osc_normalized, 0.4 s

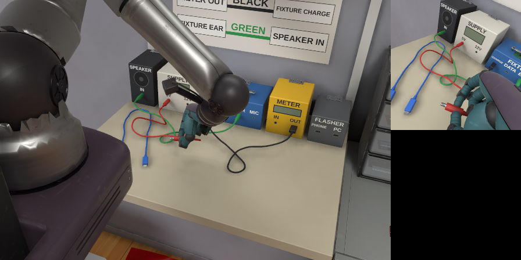R 432 -76 64, -11 37 -92, 96 27 0, 0, tips 17 36 105, 19 57 108, 7 45 63, -10 42 56, -22 42 51. Base. Camera -256 -306 579, 80 23 -55, 28 -96 1

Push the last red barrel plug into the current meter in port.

[0.178, -0.242, 0.009, 0.003, 0.004, -0.597, 1.00, 0.001, 0.018, -0.006, 0.004, -0.024, -0.014, 0.000, 0.000, 0.000, 0.000, 0.000, 0.000, 0.000, 0.000, 0.000, 0.000, 0.000, 0.000]
